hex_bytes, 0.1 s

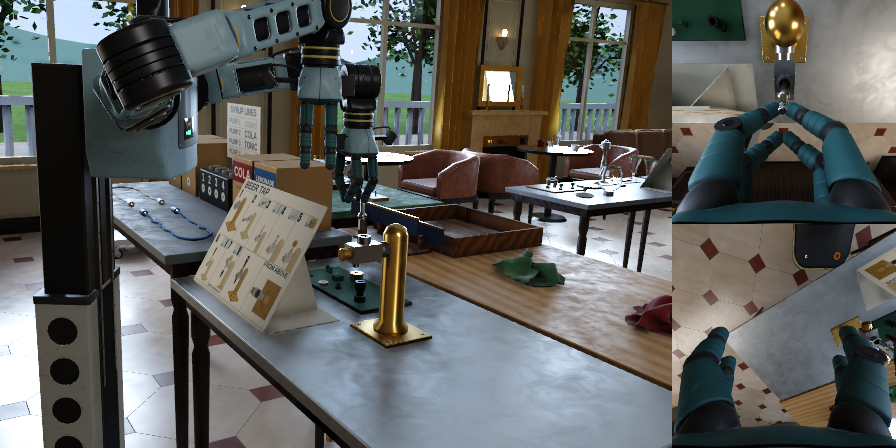R -24 124 1046, 0 100 0, -3 0 100, 112, tips 19 -66 131, 19 66 131, -19 66 131, -19 -66 131. L 46 234 1317, 0 100 0, 51 0 -86, 2, tips 19 8 132, 19 -11 132, -19 -7 130, -19 5 130. Base. Camera 544, 1 22 98, 100 -4 0

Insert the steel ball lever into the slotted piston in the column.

80080080080080080000080080080080080080080080080080080080081580283180C80A7F2FFF800800800800800800800800800800800800800800800
